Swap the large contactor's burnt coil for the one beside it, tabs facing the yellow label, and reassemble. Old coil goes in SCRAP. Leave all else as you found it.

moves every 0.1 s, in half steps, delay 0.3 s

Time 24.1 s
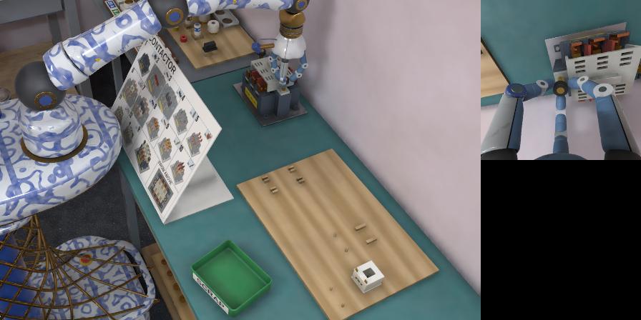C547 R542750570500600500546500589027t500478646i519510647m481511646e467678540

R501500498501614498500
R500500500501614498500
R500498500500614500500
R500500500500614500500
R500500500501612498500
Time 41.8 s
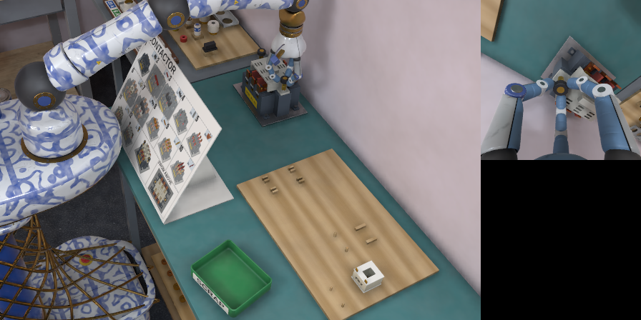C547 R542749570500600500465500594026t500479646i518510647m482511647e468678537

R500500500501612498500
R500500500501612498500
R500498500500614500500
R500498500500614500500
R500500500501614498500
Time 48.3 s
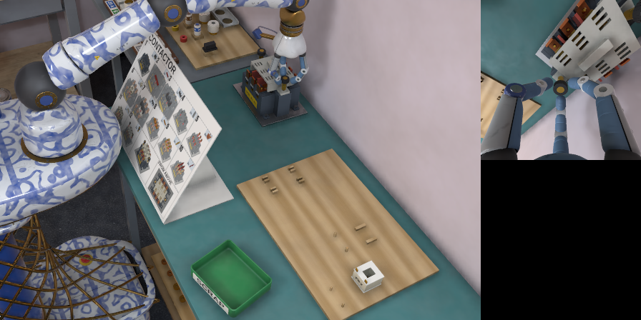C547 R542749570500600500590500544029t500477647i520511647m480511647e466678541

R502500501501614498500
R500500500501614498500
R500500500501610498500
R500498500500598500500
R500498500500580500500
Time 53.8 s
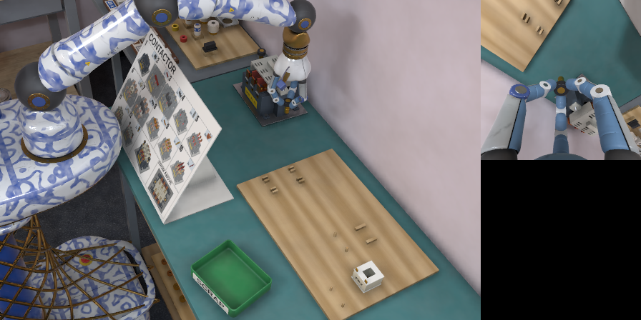C547 R541744534500600500454500589019t500483646i515509647m484509646e464663516

R498524386500602500500
R498524386500602500500
R498524386498602499500
R498524386498602499500
R498524386498602499500
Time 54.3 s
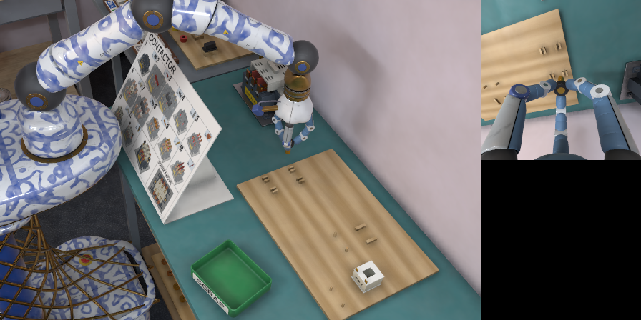C547 R541751503500600500546500589019t500483646i515509647m484509646e465663509

R498524386498602499500
R498526391499600497500
R498534402499590497500
R498542417498576499500
R500544448498548499500
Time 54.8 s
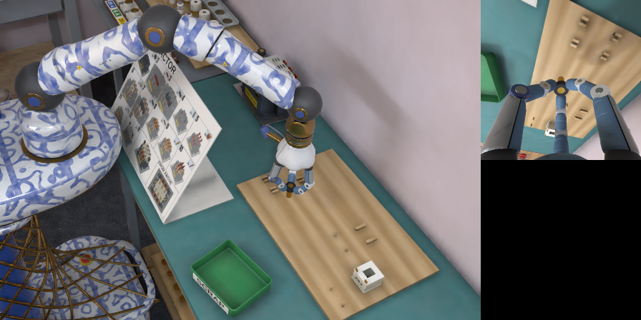C547 R541758473499600500599501515019t500483646i515509647m484509646e470671499

R501540477498522499500t500512494i483490490m515490491
R498522495
R498508499
R500500500501500498500
hold
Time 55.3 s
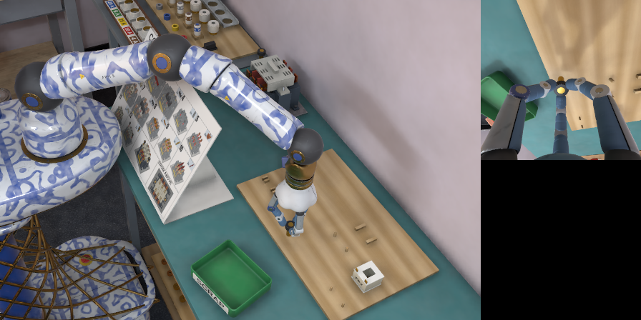C547 R541768457499600500594501467019t500483646i515509646m484509646e473680493

hold
hold
R501502503
R501506503
R501510503
R501510503
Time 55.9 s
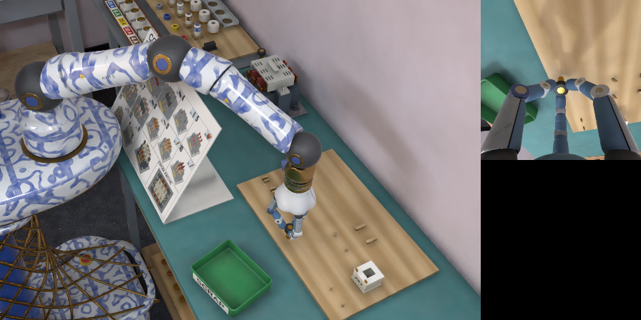C547 R541769457500600500594500467019t500483646i515509646m484509646e473679493

R500508500
R500506500
R500504500
hold
hold
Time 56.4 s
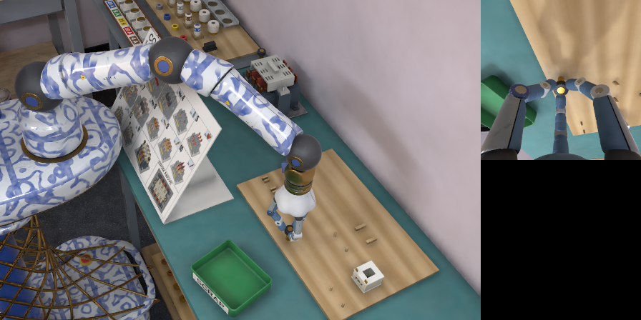C547 R541771458500600500594500467019t500483646i515509646m484509646e473681493

hold
R500500500
R500502500
R500504500
hold
R500500500i484490491m516491491
hold
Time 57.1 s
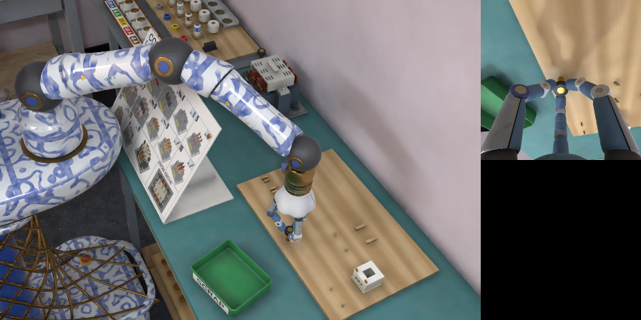C547 R541772458500600500594500467019t500483646i515508646m484509646e474681493

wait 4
Rt500510496i488492494m512493494
Rt500503499i496497498m504498498
Rt500499500i501500500m499500500
Rt500499500i501501500m499501500
Rt500498500i501501500m499501500
Rt500498500i502501500m498501500
Rt500496500i503502500m497502500
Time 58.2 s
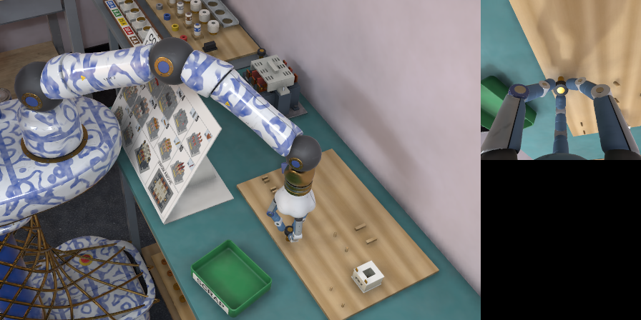C547 R541772458500600500594500467023t500481647i517509647m482510646e474681493

hold
Rm499501500
Ri501501500
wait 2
R500498500m499500500
R500492500
R499482502
R497462512
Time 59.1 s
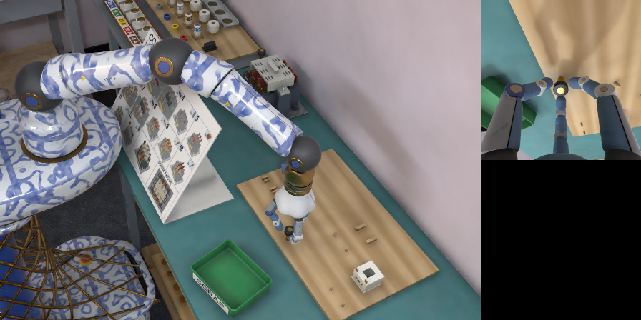C547 R541772458500600500594500467031t500477647i520512647m480512646e474681493

R497448529500504500500t500499500
R493452562500510500500
R491462594500514500500
R488472616500516500500
R486478626502518501500
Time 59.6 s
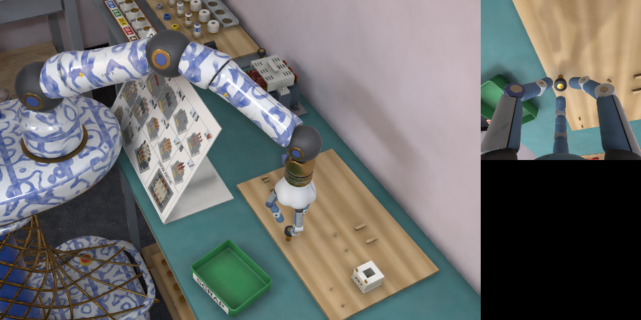C547 R541763462500600500594500465031t500476647i520512647m479512646e471674498

R486480631502520501500
R487482629500520500500
R487482629500520500500
R486482631502520501500
R488482632502518501500
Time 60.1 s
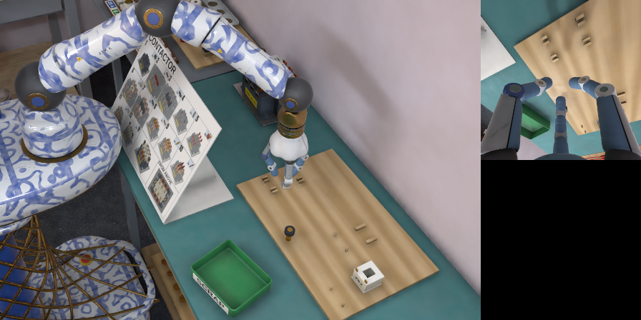C547 R537757494501600500587499450032t500476647i520512647m479512646e464663517

R486482631502518501500
R487482629502520501500
R487482629500520500500
R488482632500518500500
R488482632502518501500
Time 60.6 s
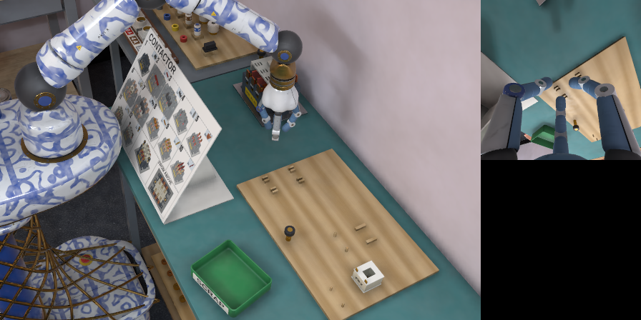C547 R533752529500600500576500436032t500476647i520512647m479512646e457660534

R486484631502520501500
R486484631503520499500
R486484631501518498500
R487482629500518500500
R489486625502518501500
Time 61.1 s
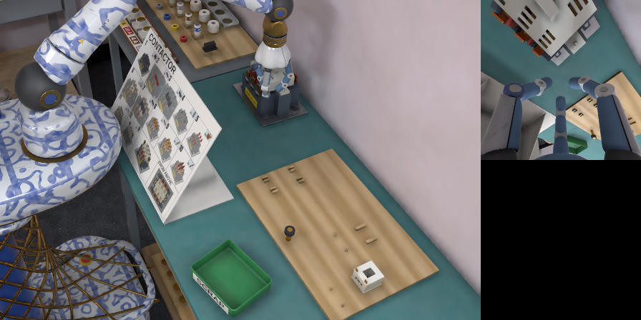C547 R530747564500600500563500423032t500476647i520512647m479512646e453664548

R488488616503518499500
R490492591503514499500
R494496560500508500500
R499500528
R501500509
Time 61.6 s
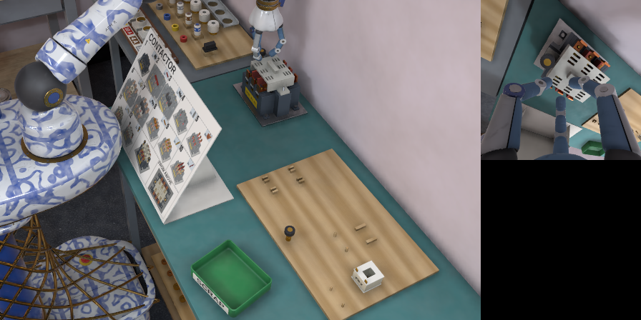C547 R526743597500600500550500413032t500476647i520512647m479512646e454678559

hold
hold
R505516498503502499500i501501500
R507532499
R504536500
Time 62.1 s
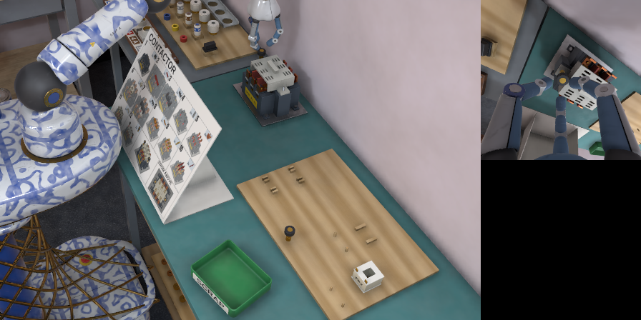C547 R525743602500600500548500412032t500476647i520512647m479512646e456682560

R502528501
R498514499
R498504499
hold
hold
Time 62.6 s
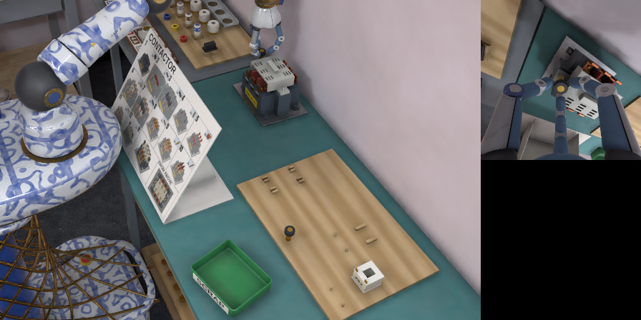C547 R526750602500600501547500412033t500476647i521513647m479512646e456683561

R500500500500490500500t500506500i495497500m504498500
R500500500500476500500
R501500498500466500500t500506500i495497500m504498500
R501498498500458500500t500506500i495497500m504498500
R500498500500442500500t500501500i498498500m504498500
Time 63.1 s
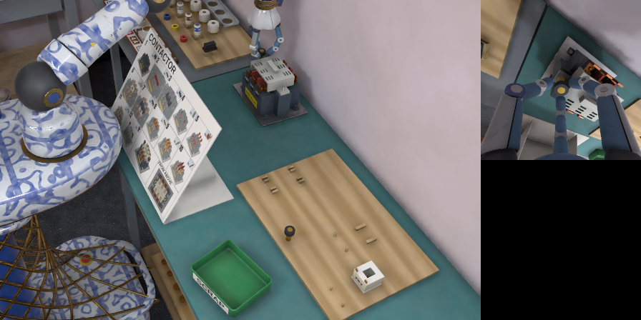C547 R526751602500600501554501416025t500480647i518511647m481511646e456683561

R500500500498426499500t500504498i496497498m503498499
R501500498498410499500t500508496i490493495m510495495e504502500
R501500498499396502500t500514493i485490491m516493491
R500500500499390502500t500515493i484490490m517492491
R500498500500390500500t500514493
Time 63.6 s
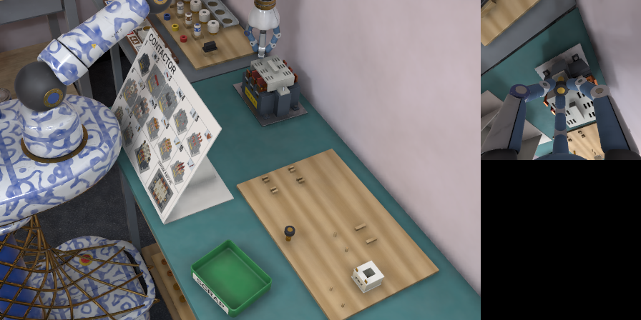C547 R526750602501600501592500460021t500482647i515509647m483509647e456683560

R500498500498390499500
R500498500498390499500
R500498500500390500500
R501498498500390500500
R500498500498388499500
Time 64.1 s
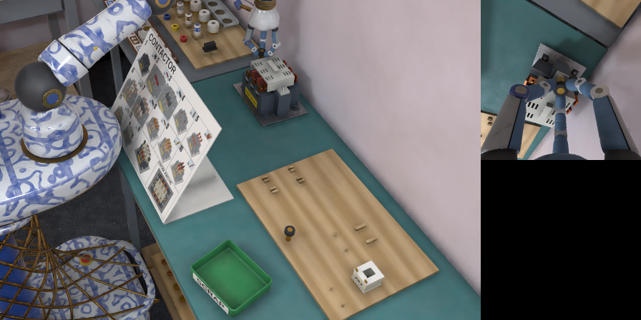C547 R526750602500600500582500557019t500483647i515509646m484509646e458682558

R500498500497388501500
R500498500499390502500
R500498500500390500500
R500498500500390500500
R500498500498390499500
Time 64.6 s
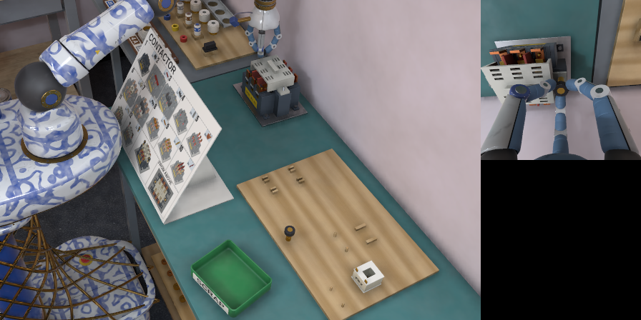C547 R526750602500600501495499600019t500483647i515509646m484509646e460682555

R499498502498388499500
R499498502500388500500e503500499
R499500502499390502500
R499500502500392500500
R499500502500404500500
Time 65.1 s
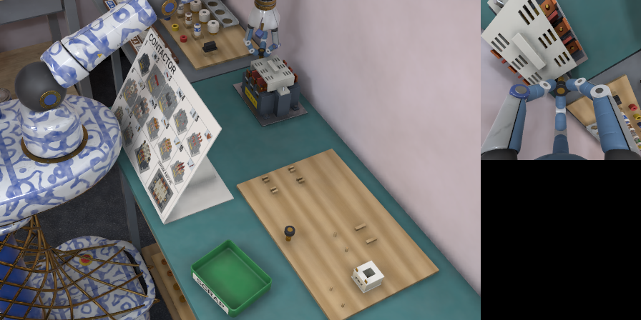C547 R526750602500600501412500548019t500483647i515509646m484509646e461682553

R497498501500422500500
R497500501500454500500
R498500499500482500500
hold
hold
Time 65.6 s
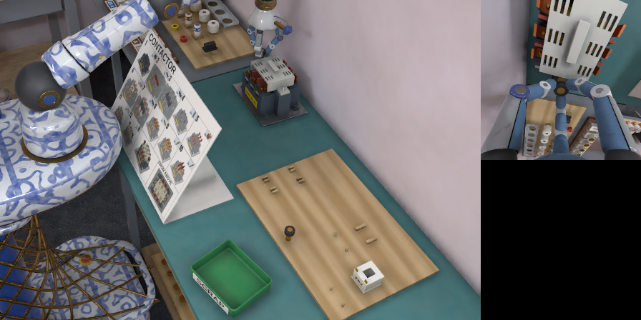C547 R526750602500600501403500474019t500483647i515509646m484509646e462682552

R497498501500516500500t500510496i488492494m512493494
R497500501500534500500t500503498i496497498m504498498
R497500501500554500500t500499500i500501500m499500500
R500500500500572500500t500499500i500502500
R500500500500592500500t500499500i500502500m498501500
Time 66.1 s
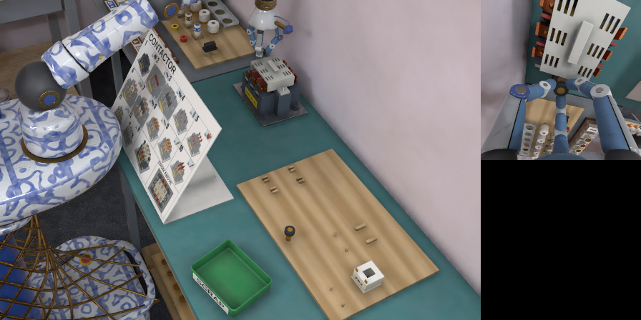C547 R526750602500600501401500483020t500482647i516508647m484509646e462682552

R500500500500606500500t500498500i501502500m498501500
R500498500500612500500t500498499i502502499m497502500
R501498498500614500500m499501500
R501500498502614501500i501501500
R500500500503616499500t500499500
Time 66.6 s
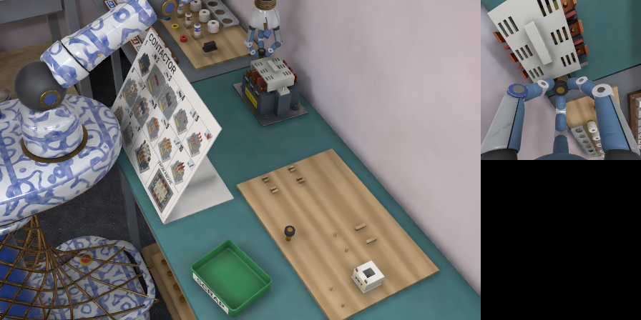C547 R526750602500600500422500563026t500479647i518510647m482511646e461682554

R500498500501616498500m499500500
R498498499500614500500
R500500500502614501500
R500500500502614501500
R501498498500614500500
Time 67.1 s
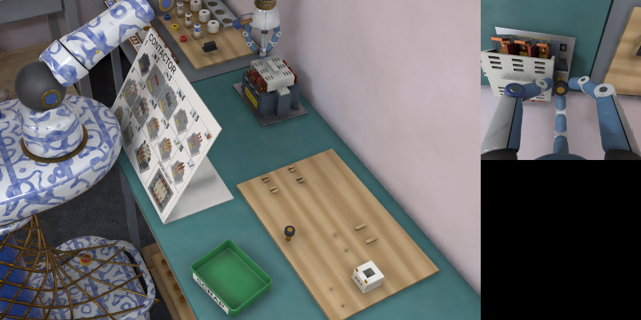C547 R526750602500600501517499599029t500478646i519511647m481511646e459682556

R501498498500614500500
R500500500500616500500
R500500500503616499500
R500500500503614499500
R500498500500614500500
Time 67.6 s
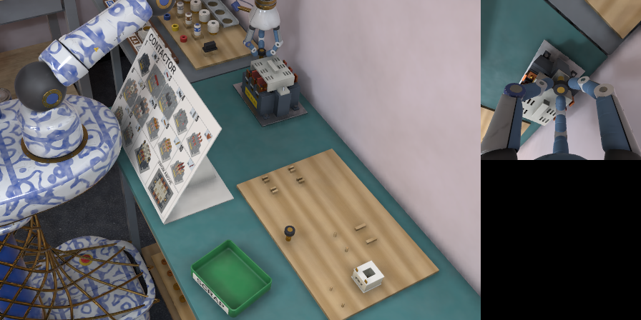C547 R526750602500600500594500534029t500478646i519511647m480511646e458683558

R500498500500614500500
R500500500501612498500e490502513
R498498499503600499500
R500500500502580501500
R500500500500546500500
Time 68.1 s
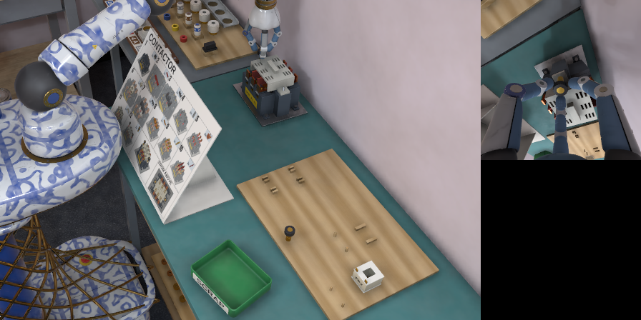C547 R526750602500600500576500435029t500478646i519511647m480511646e456684560

hold
R500498500
hold
hold
R500500500500492500500t500502500i498498500m502499500
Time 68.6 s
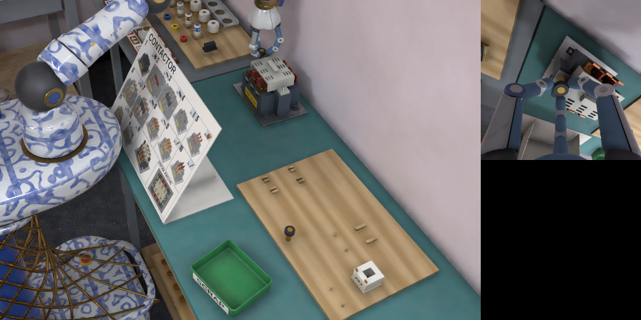C547 R526750602500600500547500412029t500478646i519511647m480511646e456684561

R498500499500482500500t500504500i496497500m504498500
R500500500500470500500t500504500i496497500m504498500
R500498500500456500500t500504500i495498500m504498500
R500500500500436500500t500501500i499499500m501500500
R500500500500418500500t500505498i493495496m508497496
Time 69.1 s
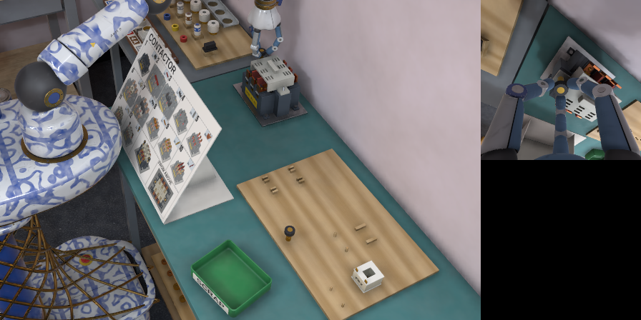C547 R526750602500600500557500418023t500480647i517510647m483510647e456684561

R500500500499404502500t500509495i487491492m514493492
R500498500497396501500t500512494i484489490m518491490
R500498500498392499500i485490491m517492491
R498498499500390500500
R499498497500390500500
